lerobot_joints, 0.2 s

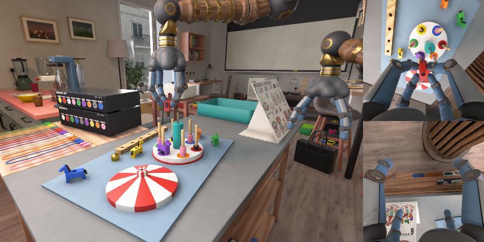R joints 51 -19 -75 118 -20 -112 -74, 408 11 130, 0 0 -100, 0 100 0, 195, tips 0 -110 179, 109 0 179, 0 109 179, -109 0 179. L joints -15 70 108 119 -64 -85 14, 408 574 225, 1 1 -100, 53 -85 0, 29, tips 0 24 178, 25 -2 178, 1 -24 178, -25 2 178. Torso joints 547. Base. Camera -259 548 346, 96 -3 -28, -3 -100 0
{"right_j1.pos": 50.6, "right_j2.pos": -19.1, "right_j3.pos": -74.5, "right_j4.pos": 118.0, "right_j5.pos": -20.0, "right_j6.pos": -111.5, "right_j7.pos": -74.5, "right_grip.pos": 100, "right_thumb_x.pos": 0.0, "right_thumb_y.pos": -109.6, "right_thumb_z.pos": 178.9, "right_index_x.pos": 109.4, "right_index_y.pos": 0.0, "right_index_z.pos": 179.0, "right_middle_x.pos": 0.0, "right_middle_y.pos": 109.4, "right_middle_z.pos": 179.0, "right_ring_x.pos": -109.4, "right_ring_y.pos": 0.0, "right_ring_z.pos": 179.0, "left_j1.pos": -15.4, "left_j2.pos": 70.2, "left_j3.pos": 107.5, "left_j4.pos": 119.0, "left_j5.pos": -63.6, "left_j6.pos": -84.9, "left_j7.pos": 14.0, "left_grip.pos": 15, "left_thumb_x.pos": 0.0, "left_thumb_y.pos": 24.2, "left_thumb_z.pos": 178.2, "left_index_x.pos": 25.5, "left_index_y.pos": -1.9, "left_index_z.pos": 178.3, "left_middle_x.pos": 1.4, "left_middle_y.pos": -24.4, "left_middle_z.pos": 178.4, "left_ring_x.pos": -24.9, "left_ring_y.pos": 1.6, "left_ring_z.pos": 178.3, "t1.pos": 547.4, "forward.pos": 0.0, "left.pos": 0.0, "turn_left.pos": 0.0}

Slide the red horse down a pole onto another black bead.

{"right_j1.pos": 50.5, "right_j2.pos": -19.2, "right_j3.pos": -74.4, "right_j4.pos": 118.0, "right_j5.pos": -19.9, "right_j6.pos": -111.4, "right_j7.pos": -74.5, "right_grip.pos": 100, "right_thumb_x.pos": 0.0, "right_thumb_y.pos": -109.6, "right_thumb_z.pos": 178.9, "right_index_x.pos": 109.4, "right_index_y.pos": 0.0, "right_index_z.pos": 179.0, "right_middle_x.pos": 0.0, "right_middle_y.pos": 109.4, "right_middle_z.pos": 179.0, "right_ring_x.pos": -109.4, "right_ring_y.pos": 0.0, "right_ring_z.pos": 179.0, "left_j1.pos": -21.8, "left_j2.pos": 72.6, "left_j3.pos": 108.1, "left_j4.pos": 123.9, "left_j5.pos": -65.0, "left_j6.pos": -85.6, "left_j7.pos": 14.3, "left_grip.pos": 7, "left_thumb_x.pos": 0.0, "left_thumb_y.pos": 18.8, "left_thumb_z.pos": 175.7, "left_index_x.pos": 17.7, "left_index_y.pos": 4.9, "left_index_z.pos": 174.5, "left_middle_x.pos": -4.4, "left_middle_y.pos": -17.2, "left_middle_z.pos": 175.3, "left_ring_x.pos": -18.9, "left_ring_y.pos": -4.2, "left_ring_z.pos": 175.9, "t1.pos": 547.8, "forward.pos": 0.0, "left.pos": 0.0, "turn_left.pos": 0.0}
